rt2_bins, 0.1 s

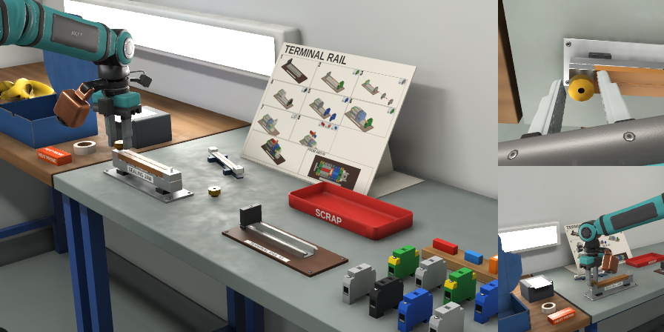R 653 -34 74, 1 0 -100, -29 -96 0, 36. Camera -1008 -910 635, 90 30 -32, 31 -95 -3

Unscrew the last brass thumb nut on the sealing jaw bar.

0 128 128 128 128 128 88 171
